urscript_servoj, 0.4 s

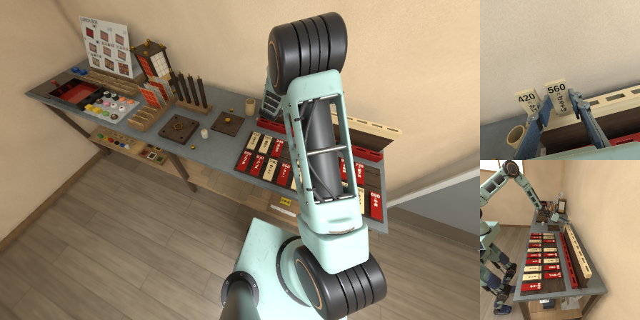R joints -39 47 -13 104 42 -39 -13, 720 227 215, 94 -3 -35, -3 -100 -1, 41. Torso joints 397. Base. Camera -16 161 718, 49 20 -85, 38 -92 0
servoj([-0.6809, 0.8134, -0.2281, 1.8116, 0.7403, -0.6891, -0.2261])
rq_move(180)
set_torso([0.397])
set_base([0.000, 0.000, 0.0000])

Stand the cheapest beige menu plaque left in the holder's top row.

servoj([-0.6806, 0.8207, -0.2282, 1.8071, 0.7417, -0.6860, -0.2281])
rq_move(154)
